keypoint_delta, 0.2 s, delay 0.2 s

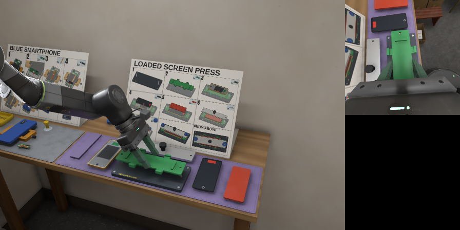R -86 615 744, 49 86 -18, -35 1 -94, 55. Base. Camera 677, -1 52 85, 100 3 0

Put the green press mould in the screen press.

R500511500497500491504499509 B500500500
